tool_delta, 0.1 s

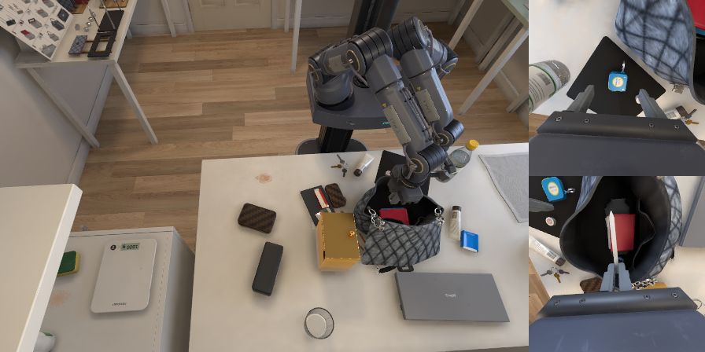R 408 841 427, 0 100 0, 10 0 -100, 7. L 557 923 583, -1 100 0, -98 -1 -19, 82. Base. Camera 1746, -1 85 52, 100 1 0

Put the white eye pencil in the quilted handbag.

R500500500500500500498 L500499500500500500497 B500500500
